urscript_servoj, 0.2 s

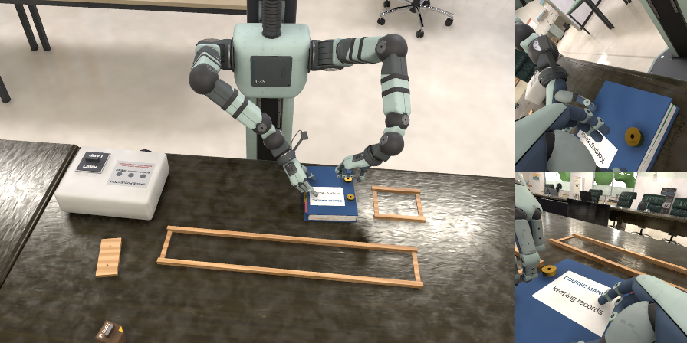R joints 110 3 51 102 15 30 11, 495 142 44, -3 66 -75, 100 7 2, 38, tips 17 6 105, 14 75 106, 5 37 61, -8 34 54. L joints 132 30 5 85 -16 -63 -109, 486 260 79, 1 1 -100, 27 96 1, 41, tips 12 -12 104, 20 -66 105, 5 -67 105, -8 -34 55. Torso joints 592. Base. Camera 1559 -21 1170, -71 -1 -71, -2 100 0
servoj([1.9271, 0.0502, 0.8870, 1.7811, 0.2533, 0.5193, 0.1902]) # right
rq_move(136) # right
set_thumb([0.017, 0.006, 0.105]) # right
set_index([0.014, 0.075, 0.106]) # right
set_middle([0.005, 0.037, 0.061]) # right
set_ring([-0.008, 0.034, 0.054]) # right
servoj([2.3042, 0.5295, 0.0788, 1.4918, -0.2838, -1.0927, -1.8979]) # left
rq_move(124) # left
set_thumb([0.012, -0.012, 0.104]) # left
set_index([0.020, -0.066, 0.105]) # left
set_middle([0.005, -0.067, 0.105]) # left
set_ring([-0.008, -0.034, 0.055]) # left
set_torso([0.592])
set_base([0.000, 0.000, 0.0000])

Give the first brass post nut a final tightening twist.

servoj([1.9145, 0.0396, 0.8811, 1.7721, 0.2568, 0.5192, 0.1878]) # right
rq_move(134) # right
set_thumb([0.012, 0.005, 0.105]) # right
set_index([0.012, 0.074, 0.106]) # right
servoj([2.4085, 0.6152, 0.0316, 1.7077, -0.1961, -0.8400, -1.7981]) # left
set_thumb([0.012, -0.013, 0.104]) # left
set_index([0.020, -0.065, 0.105]) # left
set_base([0.000, 0.000, -0.0001])
